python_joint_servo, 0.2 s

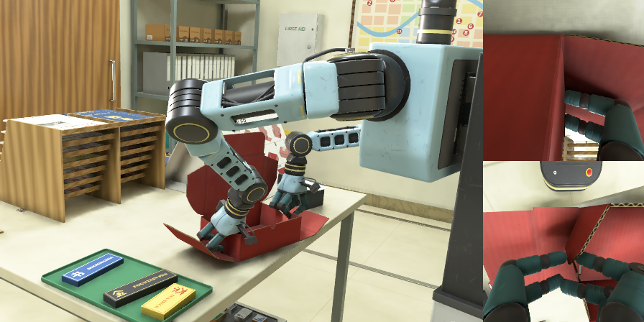R joints 50 36 -74 90 62 -76 -37, 461 -134 36, 1 10 -100, 3 99 10, 9, tips 19 -3 109, 19 22 106, -19 3 101, -19 -7 110. L joints 79 33 -125 102 32 -53 10, 480 132 16, 49 -2 -87, 4 100 0, 0, tips 19 6 108, 19 -7 108, -19 -6 107, -19 7 107. Torso joints 773. Base. Camera -336 911 516, 67 -70 -23, -72 -70 5
right.servo_j([0.877, 0.635, -1.293, 1.574, 1.082, -1.335, -0.649])
right.gripper.move(0.009)
right.move_thumb(0.019, -0.003, 0.109)
right.move_index(0.019, 0.022, 0.106)
right.move_middle(-0.019, 0.003, 0.101)
right.move_ring(-0.019, -0.007, 0.110)
left.servo_j([1.380, 0.567, -2.181, 1.784, 0.559, -0.921, 0.169])
left.gripper.move(0.000)
left.move_thumb(0.019, 0.006, 0.108)
left.move_index(0.019, -0.007, 0.108)
left.move_middle(-0.019, -0.006, 0.107)
left.move_ring(-0.019, 0.007, 0.107)
torso.move(0.773)
base.move(0.000, 0.000, 0.000)

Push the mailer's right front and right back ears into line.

right.servo_j([0.886, 0.592, -1.334, 1.530, 1.025, -1.371, -0.621])
right.gripper.move(0.000)
right.move_thumb(0.019, 0.006, 0.101)
right.move_index(0.019, 0.007, 0.098)
right.move_middle(-0.019, -0.004, 0.099)
right.move_ring(-0.019, 0.007, 0.096)
left.servo_j([1.381, 0.567, -2.180, 1.779, 0.561, -0.915, 0.166])
left.move_thumb(0.019, -0.004, 0.099)
left.move_index(0.019, 0.009, 0.091)
left.move_middle(-0.019, 0.009, 0.093)
left.move_ring(-0.019, -0.009, 0.094)
torso.move(0.771)
